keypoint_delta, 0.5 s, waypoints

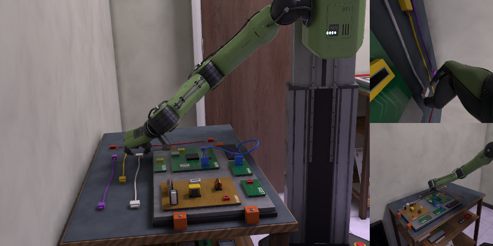R -186 466 1317, -3 70 71, -100 0 -5, 20, tips 15 22 124, 15 71 125, 6 43 75, -10 40 66. Base. Camera 1271, -1 27 96, 100 5 0

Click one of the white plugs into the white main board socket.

R500511508499501499499501499t500500500i499500501m500500500r500500500 B500500500
